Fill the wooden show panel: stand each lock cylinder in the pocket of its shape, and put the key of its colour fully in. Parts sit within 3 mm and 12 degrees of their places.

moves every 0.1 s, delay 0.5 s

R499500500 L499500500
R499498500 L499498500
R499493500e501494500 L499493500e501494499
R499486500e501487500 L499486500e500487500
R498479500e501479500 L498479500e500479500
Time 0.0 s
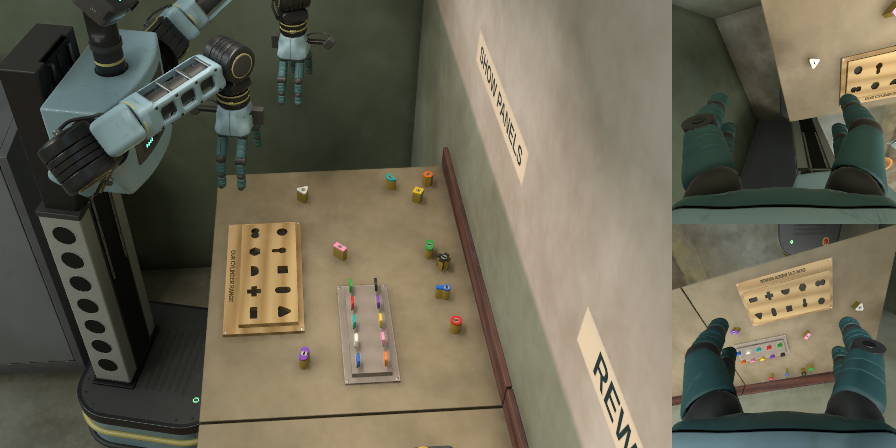C544 R454734538500600500518500598112t519434631i519566631m481566631r481434631e397693489 L478748625500600500482500402112t519566631i519434631m481434631r481566631e447707694

R498473500e500474501 L498473501e500475499
R498469500e500472502 L498468501e500473499
R499470500e501473502 L499470500e501473499
R499472501e501473501 L499472500e501474499
R499473501e501474500 L499474500e501474499
R499473501e501474500 L499473500e501474499
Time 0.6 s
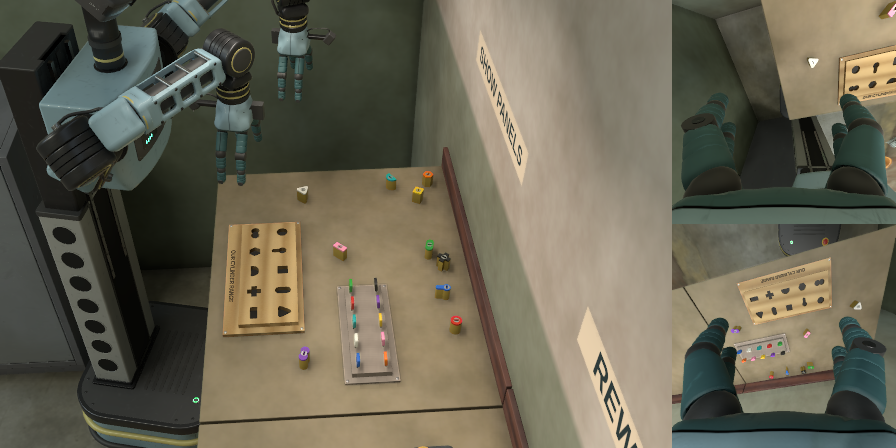C544 R454730538500600500518500598112t519434631i519566631m481566631r481434631e397689489 L478744625500600500482500402112t519566631i519434631m481434631r481566631e447704694

R499473500e501474500 L499473500e500474499
R499473500e501474501 L499473500e500474499
R499475500e501475500 L499475500e500475500
R498475500e501475500 L499475500e501475500
R498475500e501474500 L499474501e501474500
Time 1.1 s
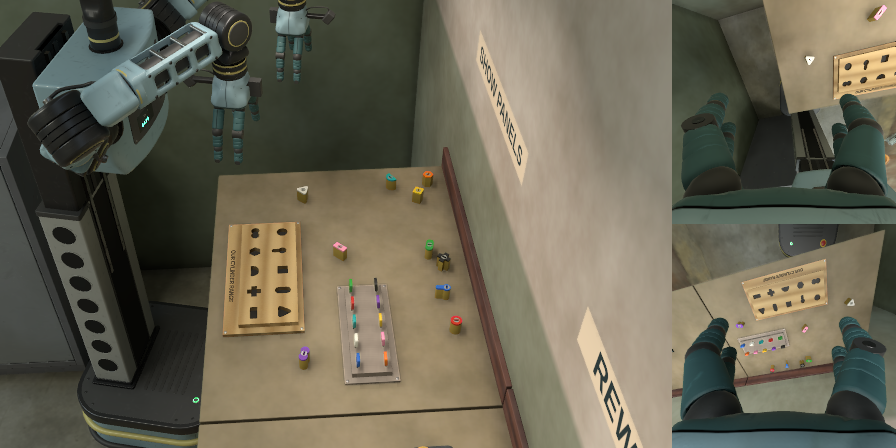C544 R454717538500600500518500598112t519434631i519566631m481566631r481434631e397677489 L478732625500600500482500402112t519566631i519434631m481434631r481566631e447692694

R499474500e501473500 L499473501e500474500
R499473500e501473501 L498473500e500473500
R499473501e501474501 L498474500e501474499
R498475501e501475500 L498476500e501475499
R498480500e501476499 L499480500e501476500
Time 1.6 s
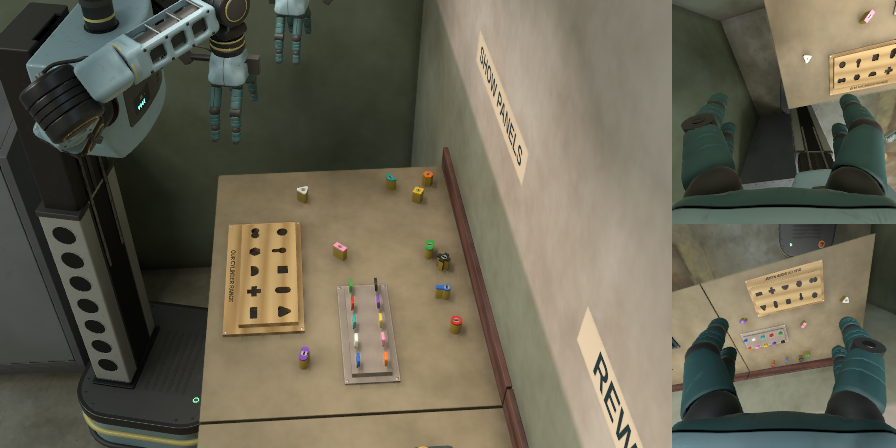C544 R454706538500600500518500598112t519434631i519566631m481566631r481434631e397666489 L478721625500600500482500402112t519566631i519434631m481434631r481566631e447681694

R499486500e501482498 L499486500e501482501
R499493500
hold
hold
hold
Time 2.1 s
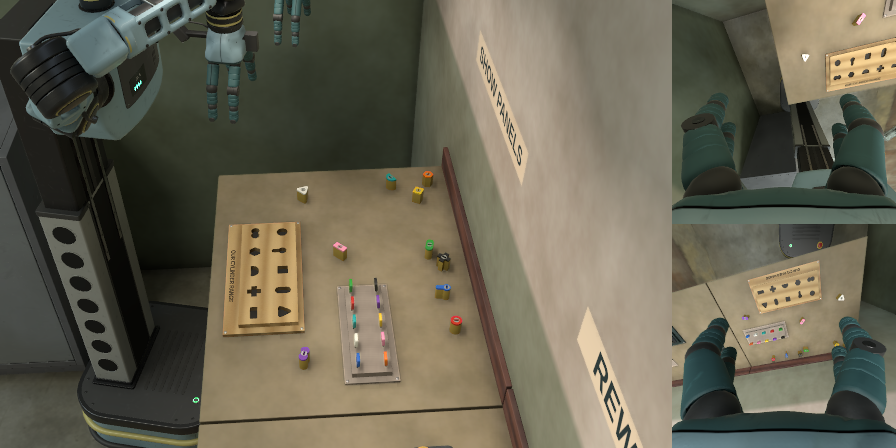C544 R454695538500600500518500598112t519434631i519566631m481566631r481434631e397655489 L478710625500600500482500402112t519566631i519434631m481434631r481566631e447670694

R498499499
R499499491500499499500
R500501474499498497500e486506490
R499503452498497494500e473513481
R495509432498494493500e461522474
R490517419499489492500e454536468
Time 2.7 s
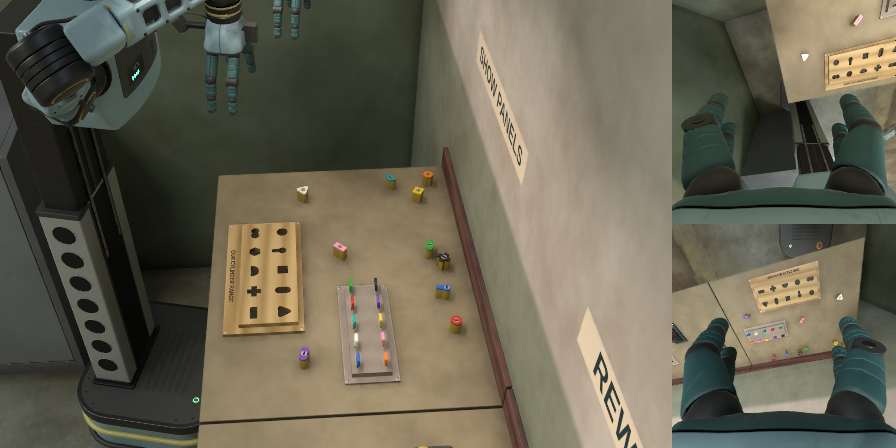C544 R454692538500600500518500598112t519434631i519566631m481566631r481434631e397651489 L478706625500600500482500402112t519566631i519434631m481434631r481566631e447665694

R485530417500484493500e453550467
R483543426501477494500e457563469
R485555446502471494500e468575474
R491562471502465494500e481580481
R499561496502461493500e495578489
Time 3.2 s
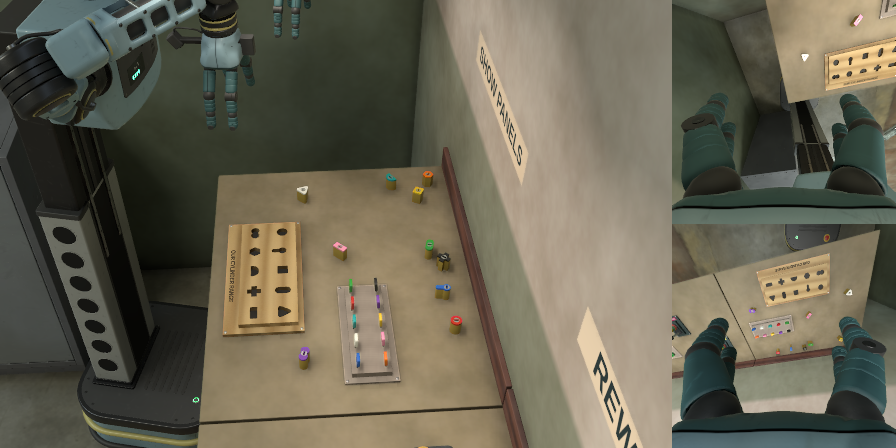C544 R455693525505600499514500599112t519434631i519566631m481566631r481434631e389655483 L478706626500600500482500402112t519566631i519434631m481434631r481566631e447665694

R507554516502459493500e508568496
R510543527501462493500e515556501
R510530530500469493500e516542503
R507518523500479494500e514527504
R503508514500489497500e508514502
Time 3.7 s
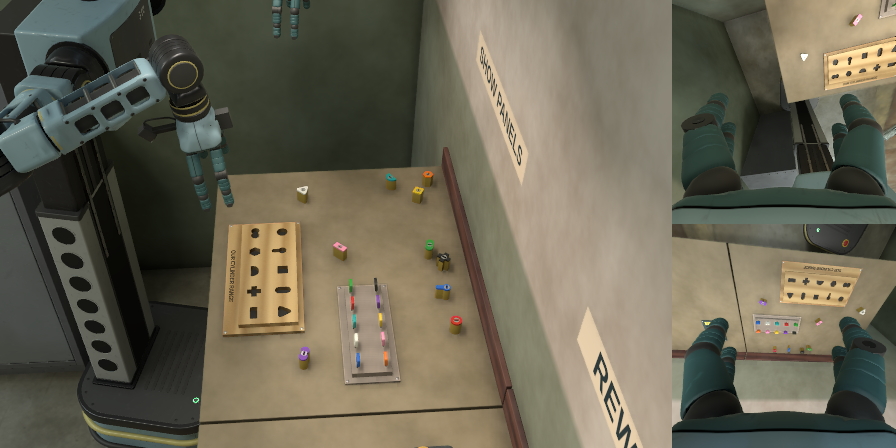C544 R449711496515599507480496598112t519434631i519566631m481566631r481434631e373683470 L478706625500600500482500402112t519566631i519434631m481434631r481566631e447665694

hold
R499500502500499499500
hold
hold
R498499501500500500500
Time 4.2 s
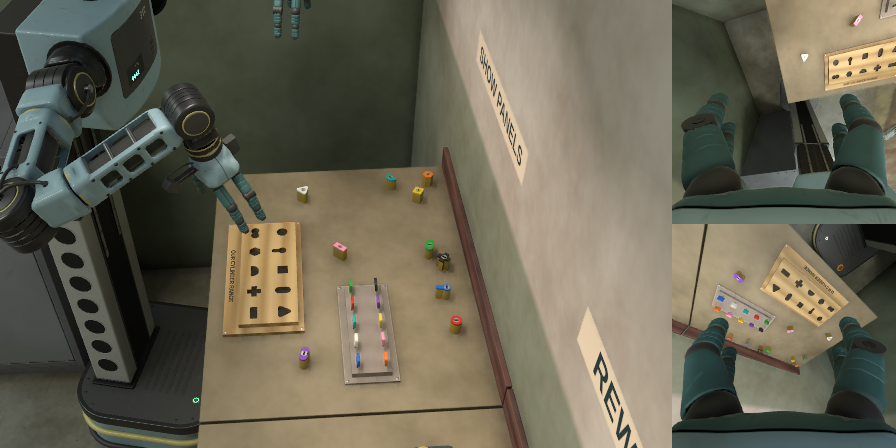C544 R453729505518597517435499576112t519434631i519566631m481566631r481434631e377706470 L478706625500600500482500402112t519566631i519434631m481434631r481566631e447665694

R498501500t500511500i500490500m500490500r500510500
R499504500t500512500i500488500m500488500r500512500
R503512497500497499500t500511500i500489500m500489500r500511500
R511523492501493499500t500511499i500490499m500490499r500510499
R522533484503486498500t500511500i500489500m500489500r500511500
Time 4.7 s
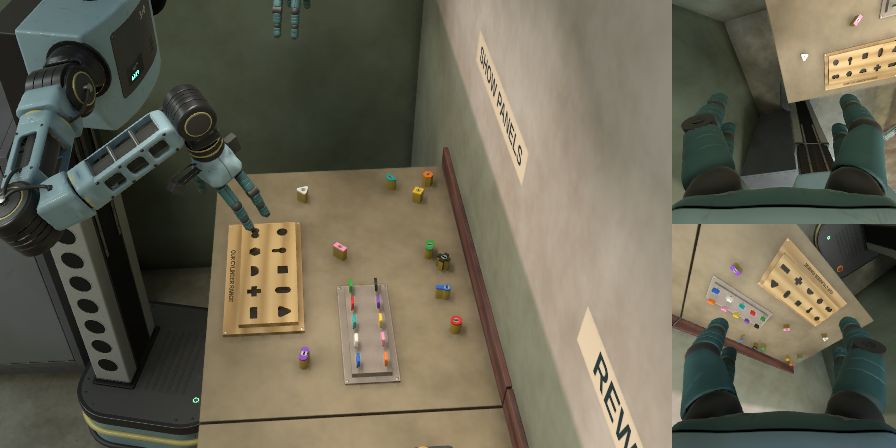C544 R454730506519597518432500573112t519434631i519566631m481566631r481434631e378707470 L478706625500600500482500402112t519566631i519434631m481434631r481566631e447665694

R535542476505479496500t500511500i500489500m500489500r500511500
R545547468506474495500t500512500i500488500m500488500r500512500
R551550464506471494500t500511500i500489500m500489500r500511500
R551551464506470495500t500505500i500490500m500490500r500510500
R547551468506472496500t500504500i500495500m500495500r500505500
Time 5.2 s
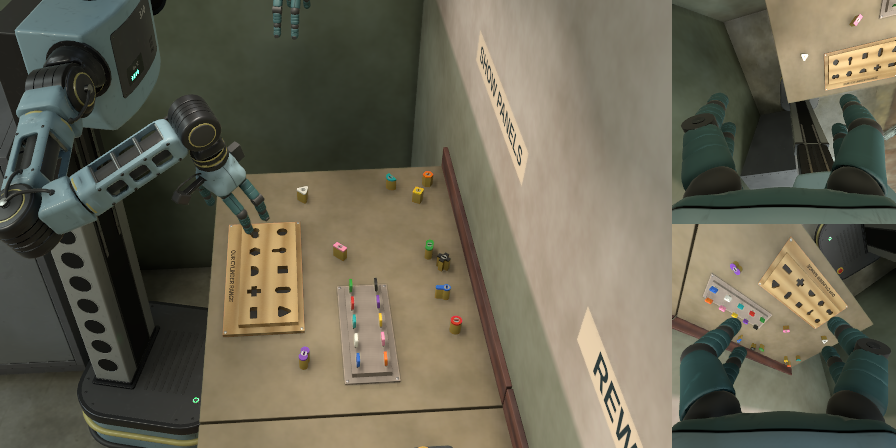C544 R456735504519596520428500570086t519450631i519552631m481552631r481448631e378709471 L478706625500600500482500402112t519566631i519434631m481434631r481566631e447665694

R537551476504478497500
R523551486502486498500t500511498i500486498m500486498r500514498
R511550493500492498500t500504499i500494499m500494499r500506499 L498499502
R503550497t500499500i500500499m500500499r500500499
R500551499i500505501m500505501r500495501
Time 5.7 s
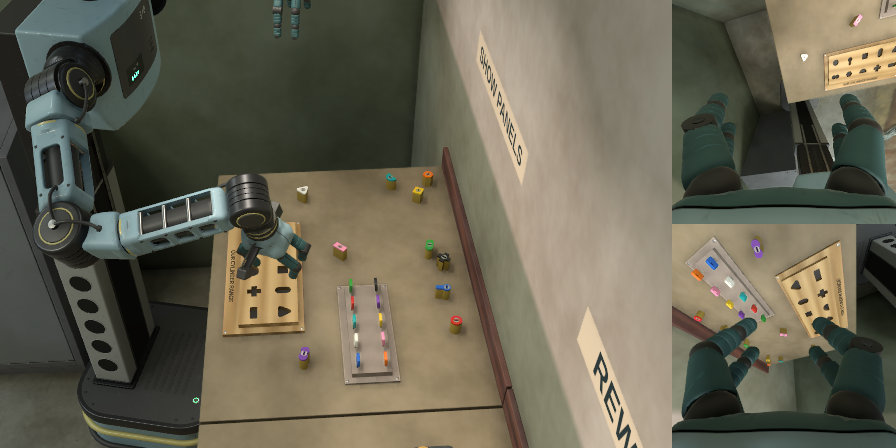C544 R475755490513592536407499537056t519464631i519537631m481537631r481463631e391721476 L478706625500600500482500402112t519566631i519434631m481434631r481566631e447665694

R499551500t500496501
R499550500
R499546501i500501500m500501500r500499500
R499538501
R499527501
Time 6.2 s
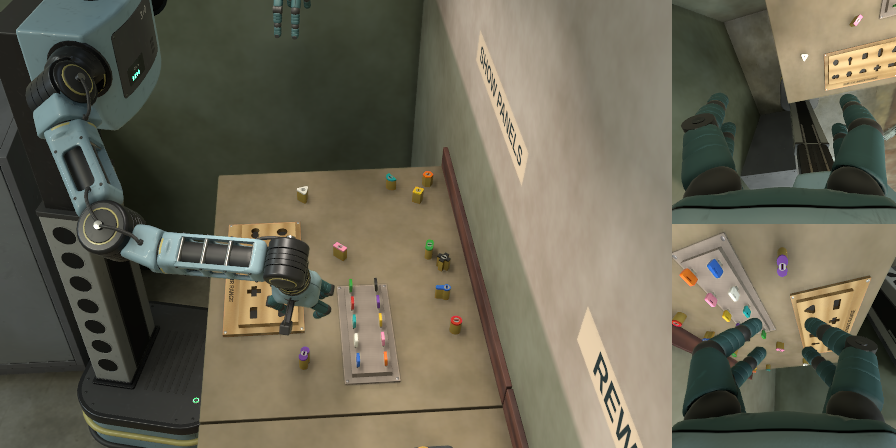C544 R483777485508590542402499520045t519469631i519530630m481530630r481470630e405727483 L478706625500600500482500402112t519566631i519434631m481434631r481566631e447665694

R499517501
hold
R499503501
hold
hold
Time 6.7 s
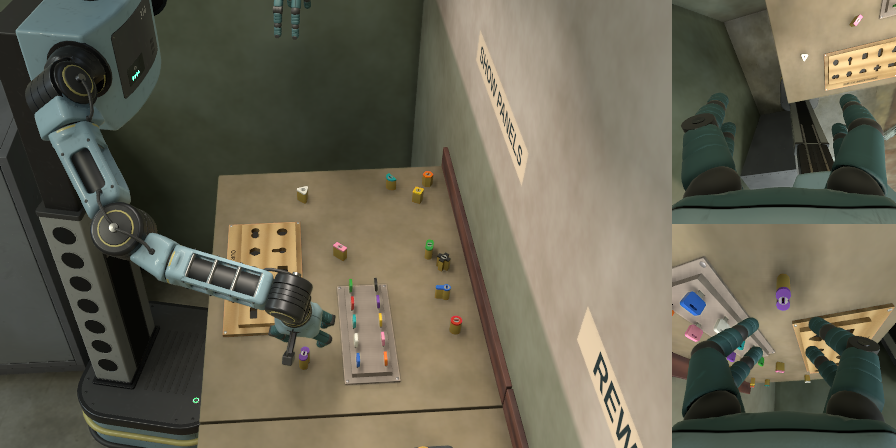C544 R483797485508590542402500520051t519466631i519534631m481534631r481466631e408732488 L478706625500600500482500402112t519566631i519434631m481434631r481566631e447665694

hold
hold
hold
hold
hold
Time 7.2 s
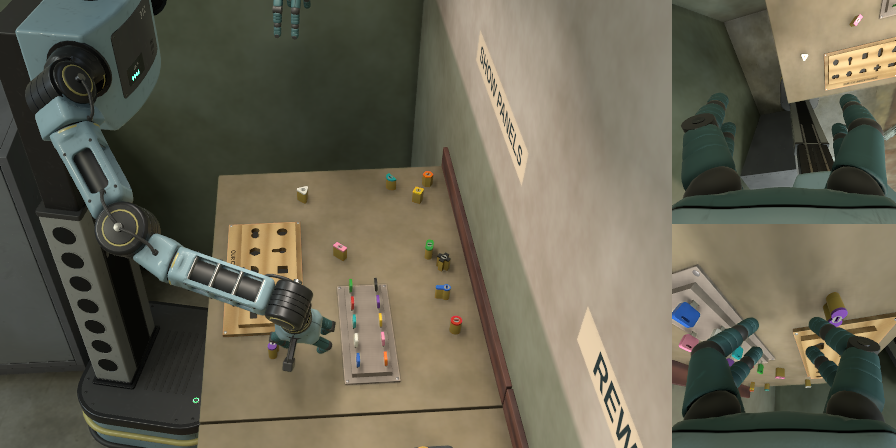C544 R484801485508591541402500520051t519466631i519534631m481534631r481466631e409733490 L478706625500600500482500402112t519566631i519434631m481434631r481566631e447665694

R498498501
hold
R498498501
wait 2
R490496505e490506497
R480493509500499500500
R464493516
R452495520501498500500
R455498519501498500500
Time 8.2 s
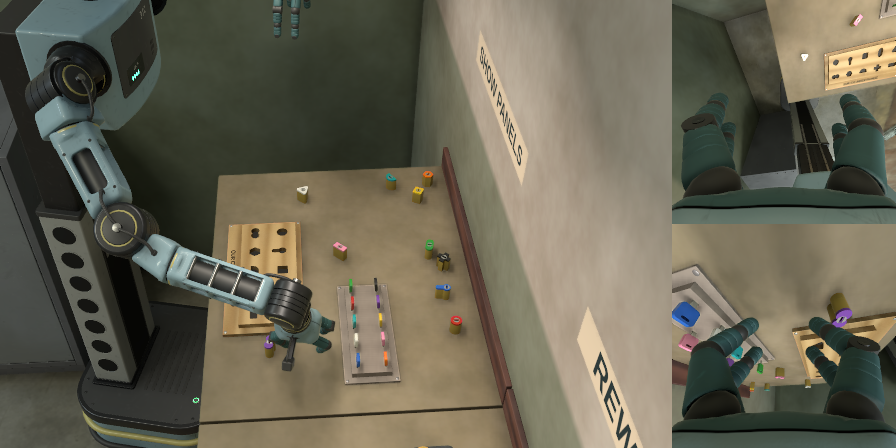C544 R483800485508591541402500520051t519466631i519534631m481534631r481466631e409733489 L478706625500600500482500402112t519566631i519434631m481434631r481566631e447665694

R467501515501498500500
R483504509
R493505505
R498504502
R499502501
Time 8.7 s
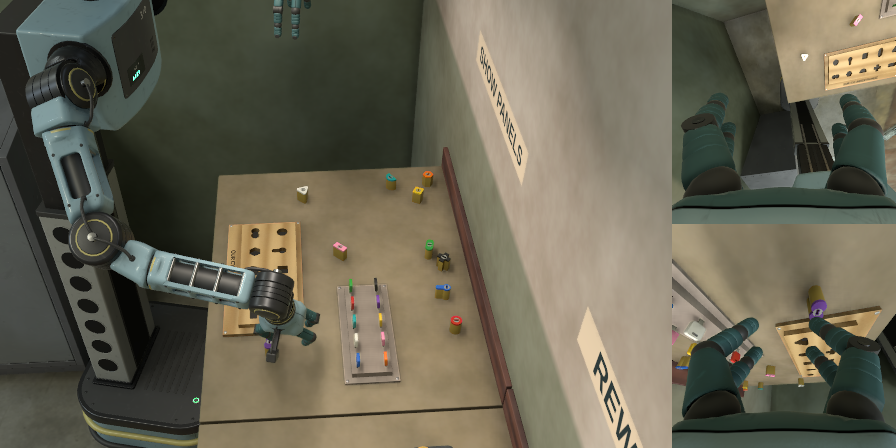C544 R474799489508591541402500519051t519466631i519534631m481534631r481466631e396735485 L478706625500600500482500402112t519566631i519434631m481434631r481566631e447665694

hold
hold
hold
hold
hold
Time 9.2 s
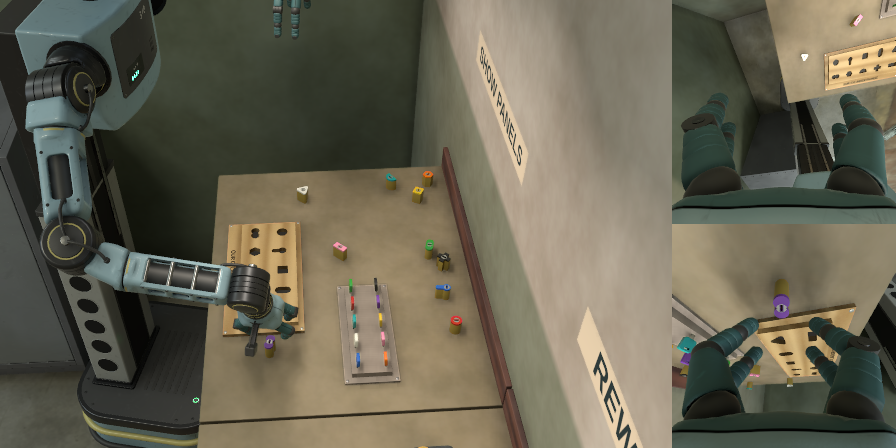C544 R466800493508591541402500517051t519466631i519534631m481534631r481466631e387734482 L478706625500600500482500402112t519566631i519434631m481434631r481566631e447665694

R500508499t500512500i500488500m500488500r500512500
R501516499500501500500
R501519499500502500500t500512500i500488500m500488500r500512500
R501517500t500513500i500487500m500487500r500513500
R500511500t500512500i500487500m500487500r500513500
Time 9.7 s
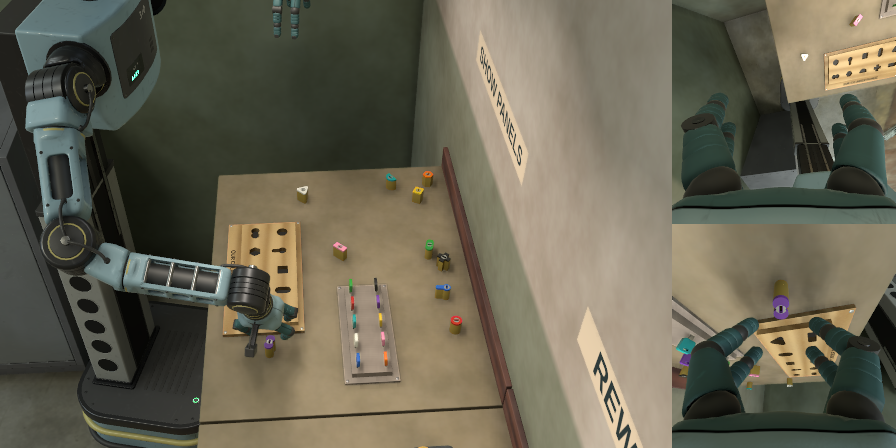C544 R466800493508591542402500517051t519466631i519534631m481534631r481466631e387734482 L478706625500600500482500402112t519566631i519434631m481434631r481566631e447665694

Rt500504499i500495499m500495499r500505499
Rt500510496i500485494m500485494r500515494
Rt500515493i500477489m500478489r500522489
Rt500519491i500472485m500474486r500526486
Ri500474486m500481489r500519489
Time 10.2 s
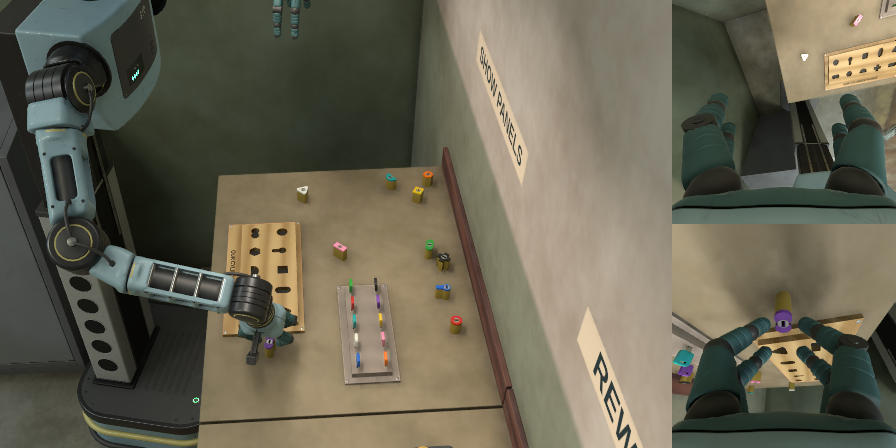C544 R466806492508590542402500519025t519480631i519521631m481521631r481479631e389736484 L478706625500600500482500402112t519566631i519434631m481434631r481566631e447665694

R498496502i500474486
R498490506
R496482517500498500500
R494474534500497500500
R491473550500495500500
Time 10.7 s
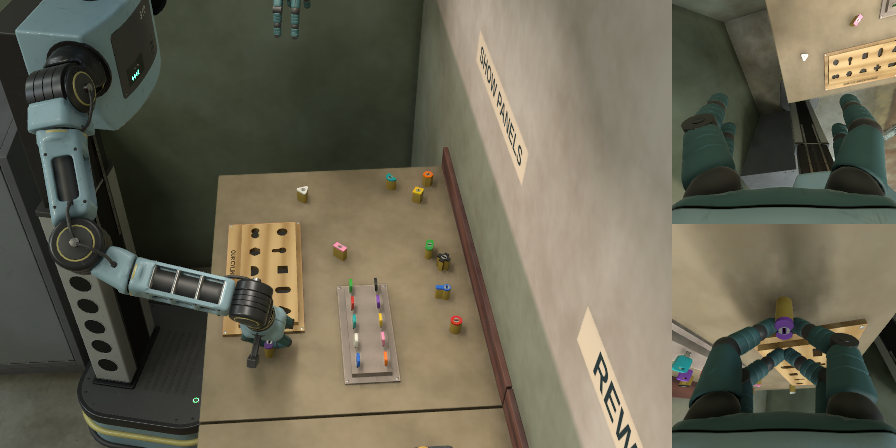C544 R466807492508591542402500519008t519488630i519513630m481505627r481495627e390737485 L478706625500600500482500402112t519566631i519434631m481434631r481566631e447665694

R488479563500495500500e490504501
R486487570500494500500
R486493574501494500500
R486497575501493500500
R487498575501493500500
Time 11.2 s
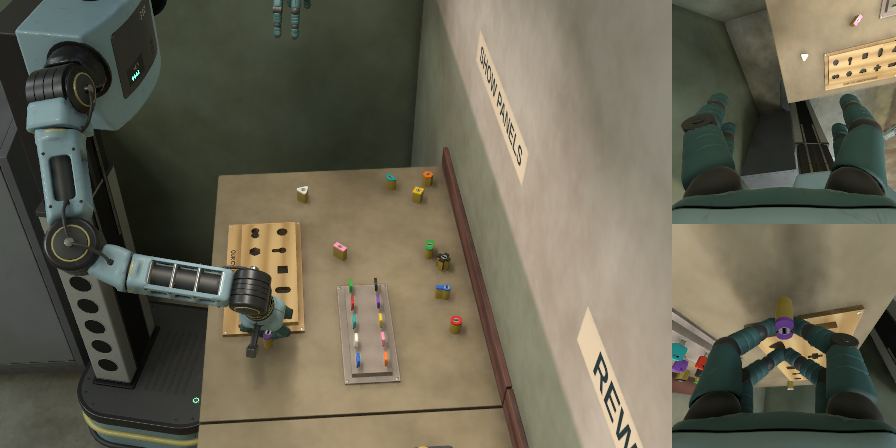C544 R466803497507591542402500518008t519488630i519513630m481505627r481495627e387736483 L478706625500600500482500402112t519566631i519434631m481434631r481566631e447665694

R487499574501494500500
R487499574501494500500
R486499574501494500500
R486499573501494500500
R487500567501494500500e515521533
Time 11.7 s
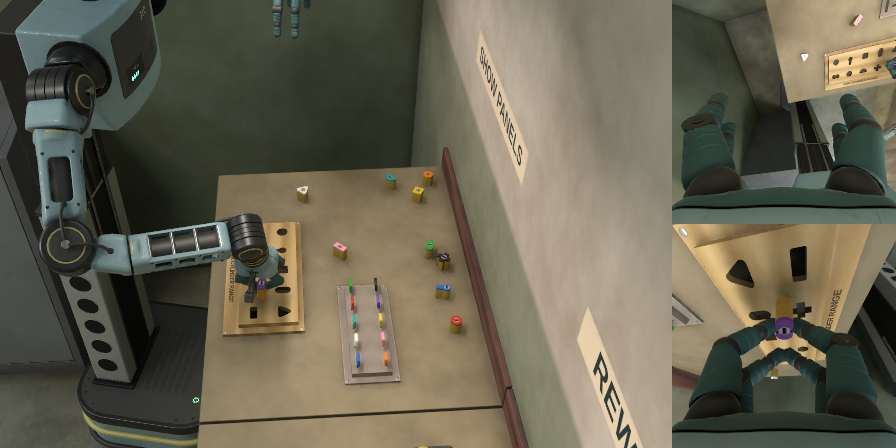C544 R461797526504591542400500509008t519488630i519513630m481505627r481495627e384739485 L478706625500600500482500402112t519566631i519434631m481434631r481566631e447665694

R489504556500495500500
R492507540500496500500
R495508523
R497507510
hold
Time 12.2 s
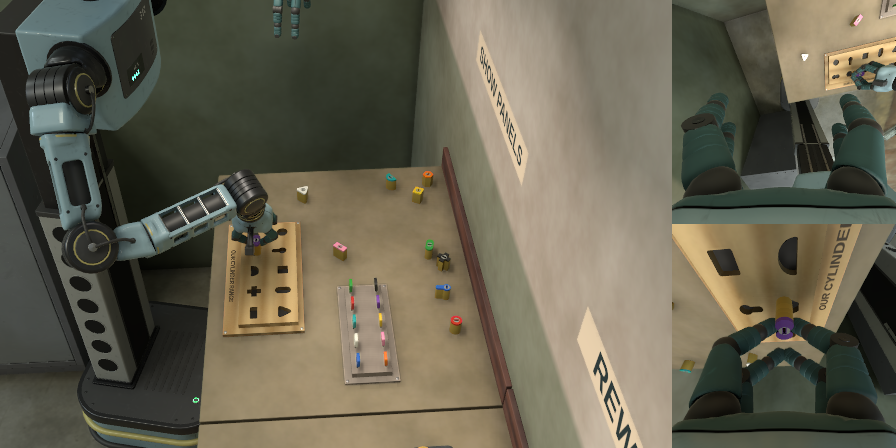C544 R456798557500591542400500500008t519488630i519513630m481505627r481495627e390747495 L478706625500600500482500402112t519566631i519434631m481434631r481566631e447665694

hold
hold
hold
hold
hold
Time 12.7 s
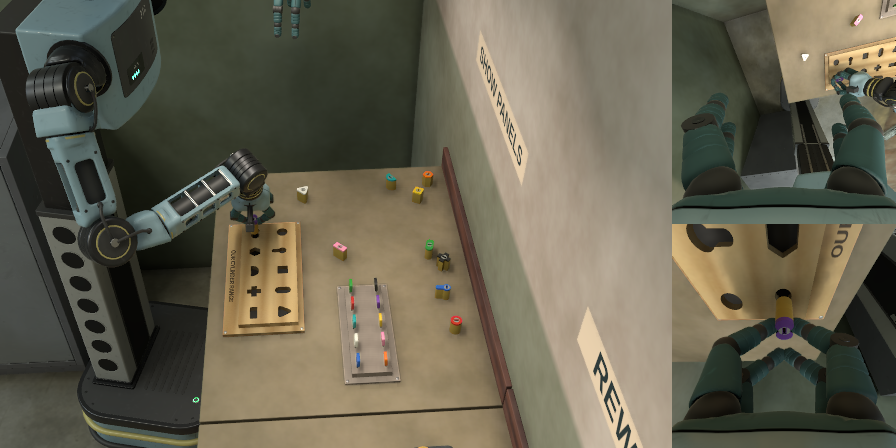C544 R453800574497591542400499495008t519488630i519513630m481505627r481495627e393752504 L478706626500600500482500402112t519566631i519434631m481434631r481566631e447665694

hold
hold
R499499499
hold
R499500499
R499500499
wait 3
R500501499
R500503499
R500504499
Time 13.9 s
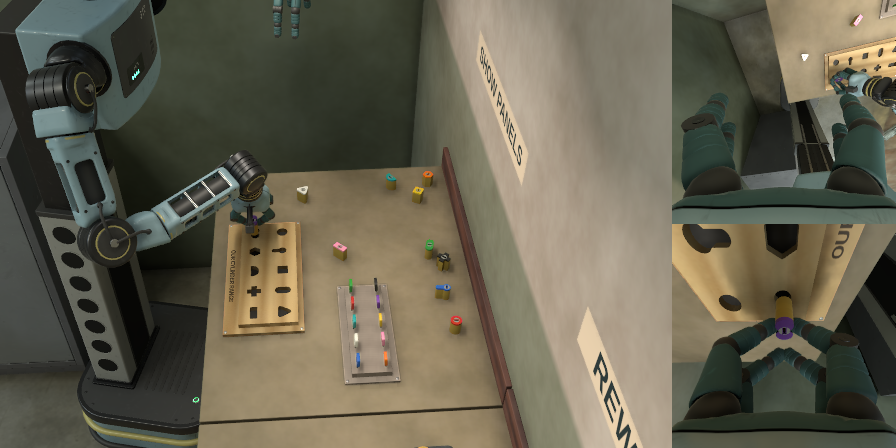C544 R453801574497591542400500495008t519488630i519513630m481505627r481495627e393753504 L478706626500600500482500402112t519566631i519434631m481434631r481566631e447665694

R499505499
R499505499
R499505500
R499505500
R499505500
R499505500
R499505500
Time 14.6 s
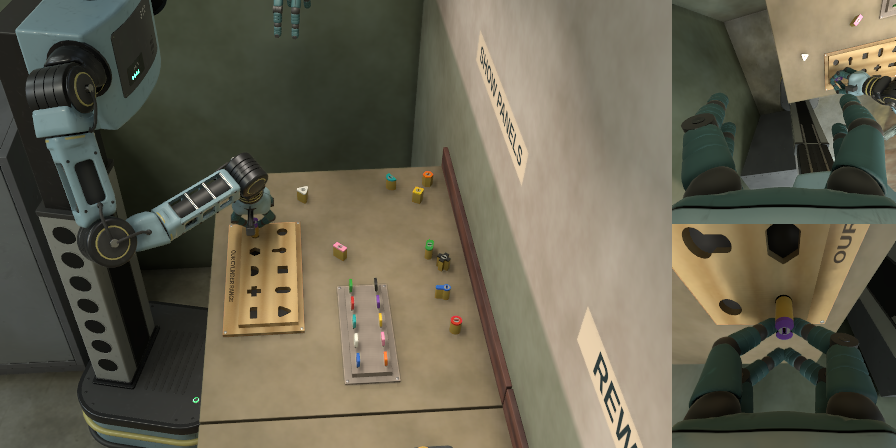C544 R453802573497591542400499495008t519488630i519513630m481505627r481495627e393753504 L478706626500600500482500402112t519566631i519434631m481434631r481566631e447665694

hold
hold
hold
R499502499501501500500
hold
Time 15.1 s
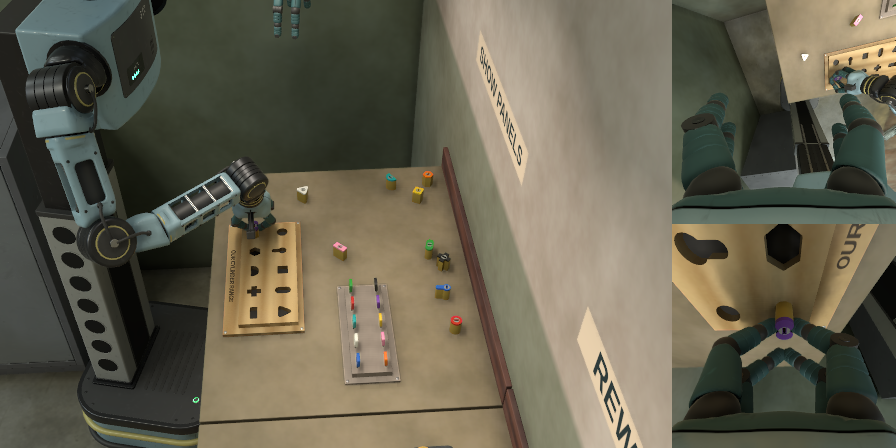C544 R453805573497591542400499495008t519488630i519513630m481505627r481495627e393753504 L478706626500600500482500402112t519566631i519434631m481434631r481566631e447665694

hold
R499502500500500500500
Rt500508497i500486494m500491496r500510496 Lt500488500i500512500m500512500r500488500
R499500500t501500500i500501500m500499500r500499500 L499498500
R499497500t500498500i500502500m500502500r500498500 L502497502500503501500t500489500i500511500m500511500r500489500
R499493499t500496500i500504500m500504500r500496500 L506497505500508502500t500489499i500510499m500510499r500490499
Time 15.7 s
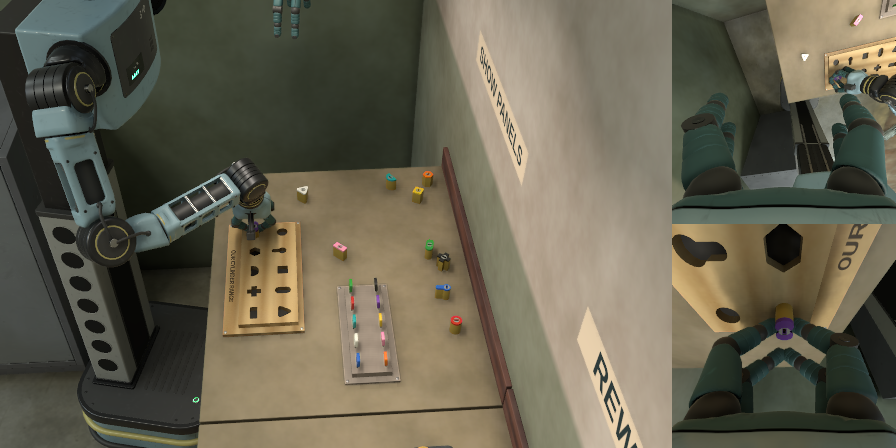C544 R453805573498590543400500495008t518489630i519512630m481505627r481495627e393753504 L478706626500600500482500402112t519566631i519434631m481434631r481566631e447665694

R503484496500498500500t500493500i500507500m500509501r500492501 L512498510501516503500t500489500i500511500m500511500r500489500
R511473491500496500500t500492500i500507500m500511502r500490502 L518499516502523505500t500489500i500511500m500511500r500489500
R523465483500492500500t500495500m500510502r500490502 L523505519503529506500t500490500i500512500m500512500r500488500
R535460474500488500500t500498501i500502501m500507502r500492502 L527514521504532506500t500495500i500504500m500504500r500496500
R545461466500484500500m500505502 L528525520504533506500t500496500i500504500m500504500r500496500
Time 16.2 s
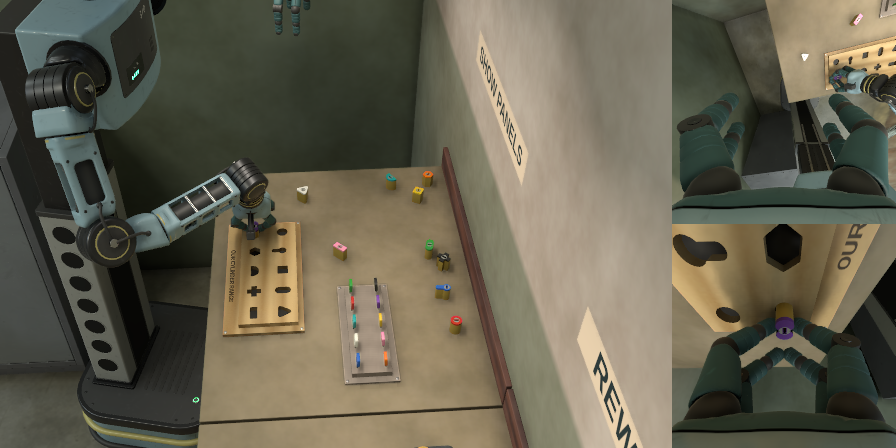C544 R453805573498590542400499495012t519487630i519515631m481507628r481492628e393753504 L478706626499600500481500402092t519554631i519446631m481446631r481554631e447665694

R550465462500482500500m500503501 L528536520505533506500t500497500i500504500m500504500r500496500
R552473460500482500500 L528545519505533505500t500487499i500520498m500520498r500480498e512516493
R553483460501482500500 L528549520506533504500t500496500i500506500m500506500r500494500e512516492
R551491461500483499500t500499500m500501500 L528551519506533503500t500502500i500499500m500499500r500501500e512514490
R549496463500483499500 L528551519507533503500e512515489
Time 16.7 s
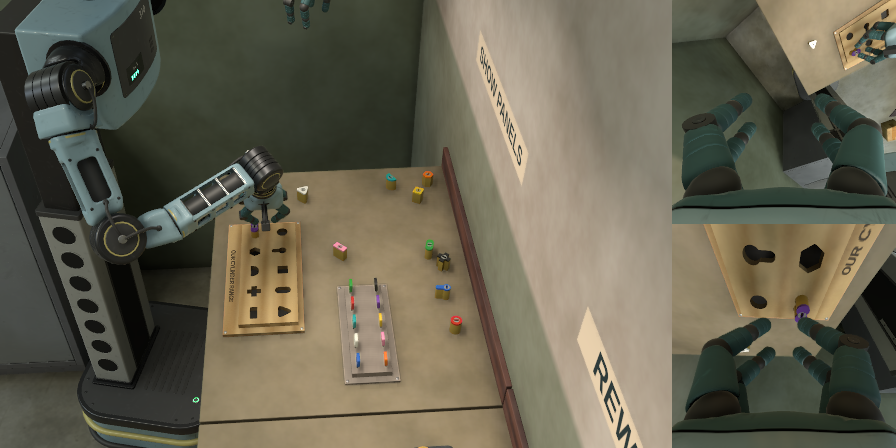C544 R462793567493591542401500485027t519479631i519522631m481519630r481481630e399750502 L487708633492600505446500416064t519539631i519459631m481459631r481541631e450668693

R541499468499486499500 L528551518507533502500e513517488
R531499476499489499500 L528551517507533502500
R518500485499493499500 L527552517507533501500
R508500492 L527552516508533500500
L527551516508533499500
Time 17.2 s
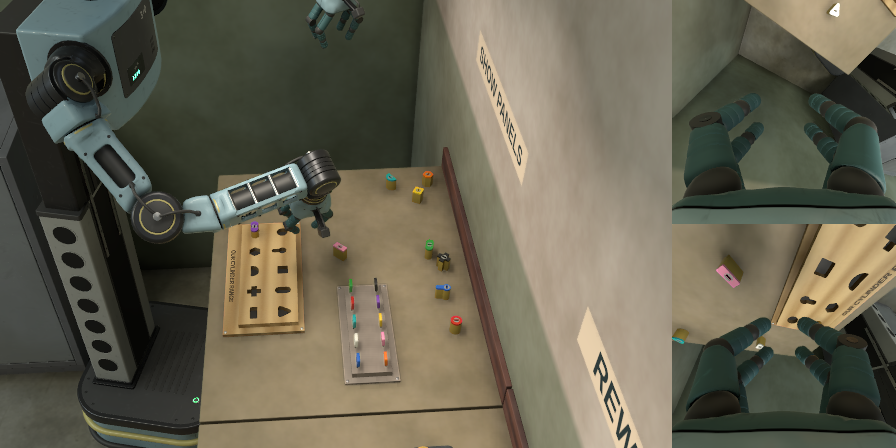C544 R484784550482590540409500460027t519479631i519522632m481521631r481479631e419739504 L500727642489598517413499451052t519535631i519466631m481466631r481534631e454675690

L527551515508534498500
L526549514507533497500
L524547513506531497500
L520539511505525497500
L513528507503517497500
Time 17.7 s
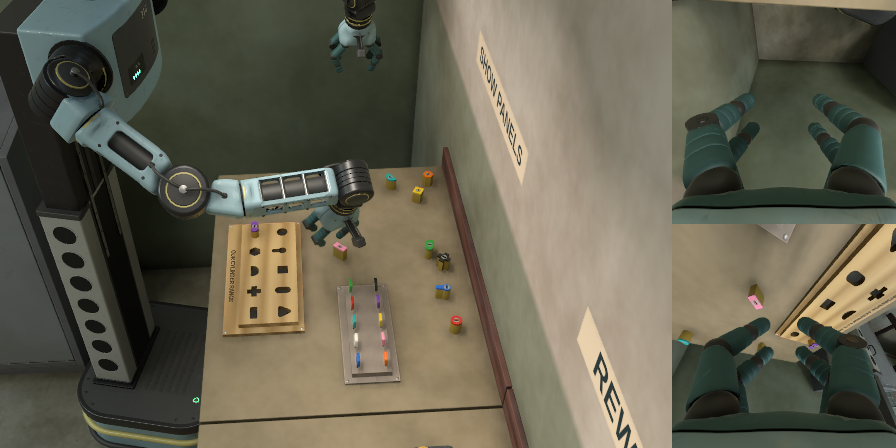C544 R495784541477590537415500448027t519478631i519522632m481521631r481479631e431730511 L513750649498595531400499497058t519537631i519463631m481463631r481537631e459683685

L507516503502510498500
L502508501
L500502499500502499500
hold
hold
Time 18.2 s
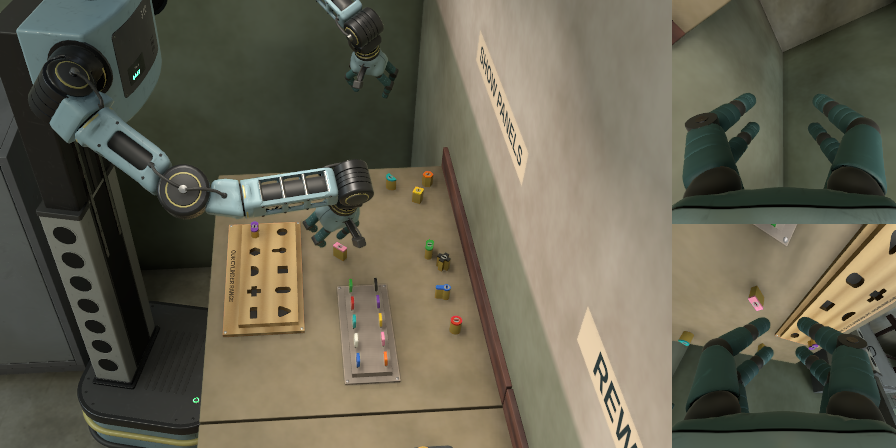C544 R495784541478590537415500448027t519478631i519522632m481521631r481479631e431730511 L524770655515591538408499539058t519537631i519463631m481463631r481537631e462691682

L499499500
hold
hold
L498499500
hold
L498498500
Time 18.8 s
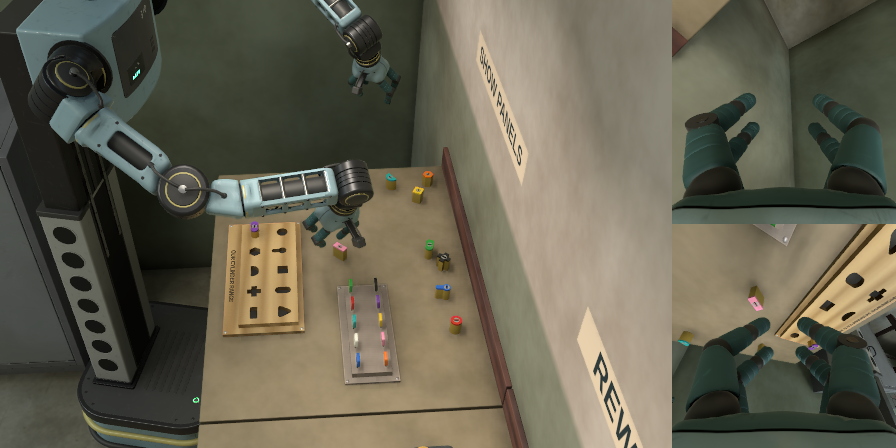C544 R495784541478590537415500448027t519478631i519522632m481521631r481479631e431730511 L526773656519591538410500545058t519537631i519463631m481463631r481537631e462693682

hold
L498499500
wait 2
B502497500
B508490500
B516479500
B523468500
B530460499
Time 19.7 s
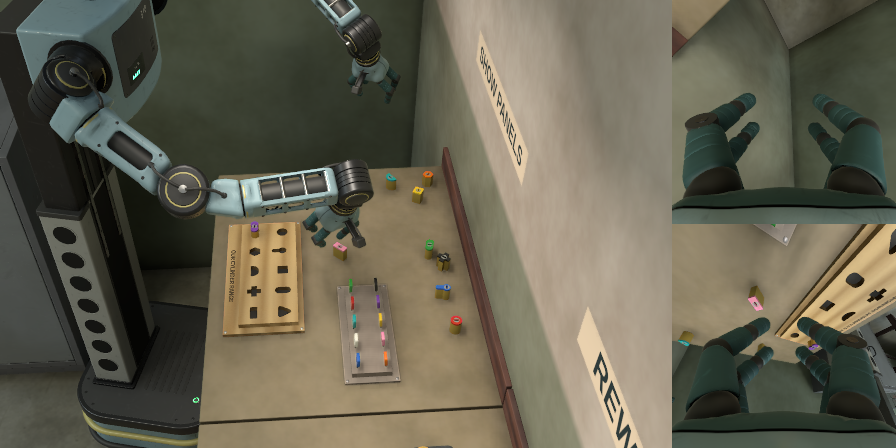C544 R495784541478590537415500448027t519478631i519522632m481521631r481479631e431730511 L526773656519591538410500545058t519537631i519463631m481463631r481537631e462693682

B534454499
B537450499
B537450500
B535453499
B531459499
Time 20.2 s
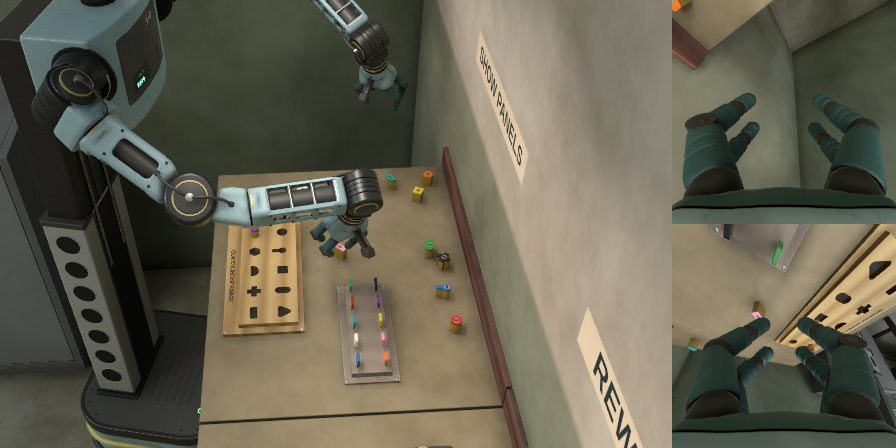C544 R500784530478590536415500448027t519478631i519522632m481521631r481479631e436729502 L531773645519591537411500545058t519537631i519463631m481463631r481537631e467693673

B525466499
B518475500
B510486500
L497499504
hold
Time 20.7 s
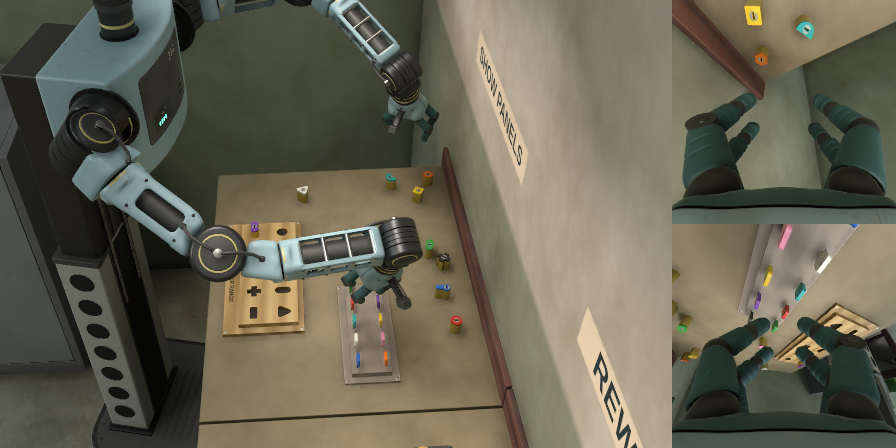C544 R515784500478590537414500448027t519478631i519522632m481521631r481479631e449730473 L546773614519591538411500545058t519537631i519463631m481463631r481537631e481693644

hold
hold
hold
hold
hold
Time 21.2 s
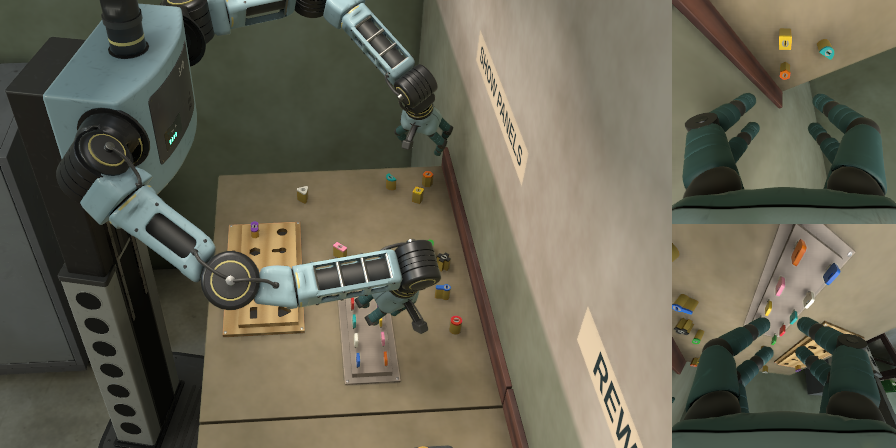C544 R520784489478590537414500448027t519478631i519522632m481521631r481479631e455730459 L551772604519591538411500545058t519537631i519463631m481463631r481537631e487693632

hold
hold
L499504502
L500510501
L500521501
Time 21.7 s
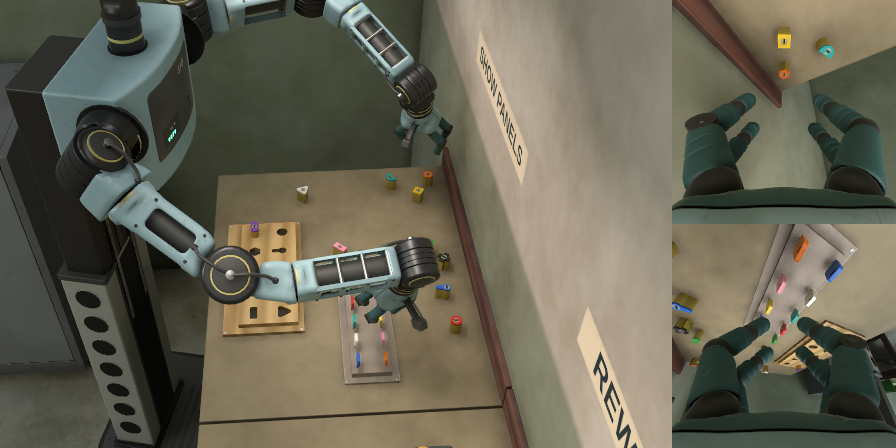C544 R520784490478590537414500448027t519478631i519522632m481521631r481479631e455729460 L551773604519591538411500545058t519537631i519463631m481463631r481537631e487693631

L499531501
L498541501500499499500
L498546500
L498546500
L498542500
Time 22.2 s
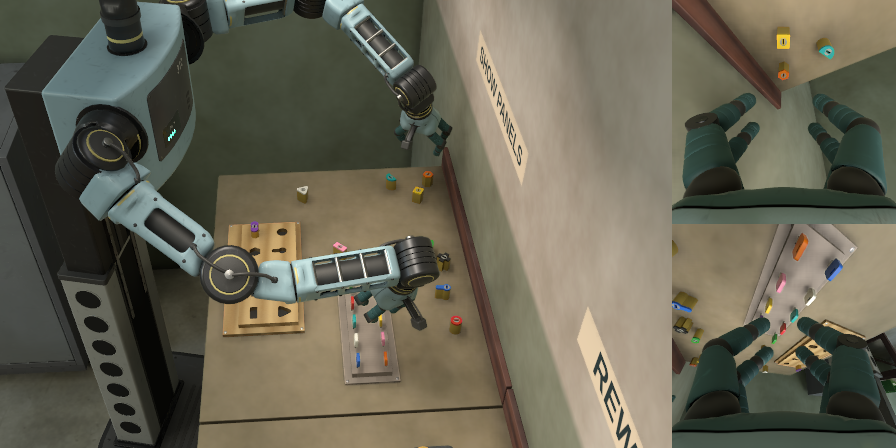C544 R520784490478590537414500448027t519478631i519522632m481521631r481479631e455730460 L551775605519591538411500545058t519537631i519463631m481463631r481537631e487693631

L498533500
L498522500
L498511500
hold
hold
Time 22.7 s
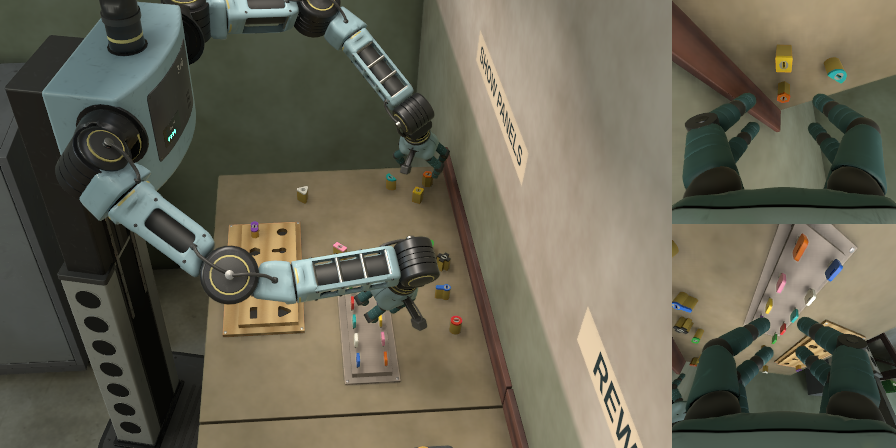C544 R520784490478590537414500448027t519478631i519522632m481521631r481479631e455730460 L551793605519591538410500544058t519537631i519463631m481463631r481537631e489702626

hold
L499499500
hold
hold
L498508500500501500500t500488500i500512500m500512500r500488500
